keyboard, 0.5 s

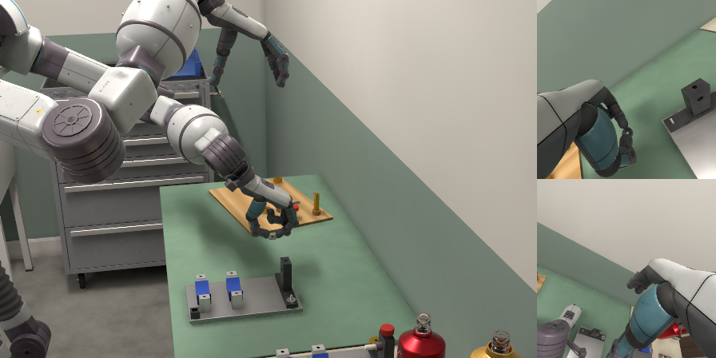R -51 368 1521, 0 100 0, 100 0 3, 119, tips 21 -14 152, 30 130 154, 6 130 155. L 0 804 1621, -1 100 2, -98 -1 -19, 5, tips 24 -38 134, 27 -73 136, 9 -55 82. Camera 892, -1 37 93, 100 2 0

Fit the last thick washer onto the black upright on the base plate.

L> d15 f26 s66 x5
